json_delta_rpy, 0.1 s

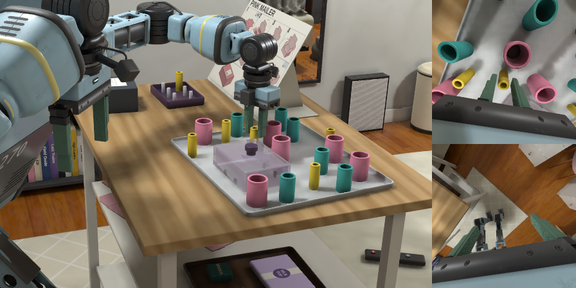R 360 -239 288, 0 0 -100, 0 -100 0, 110. L 463 489 57, 0 0 -100, 88 -48 0, 31. Base. Camera 805 -1110 698, -25 89 -38, 96 28 2

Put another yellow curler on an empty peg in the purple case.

{"left": {"position": {"x": -0.1, "y": -0.1, "z": -1.0}}}
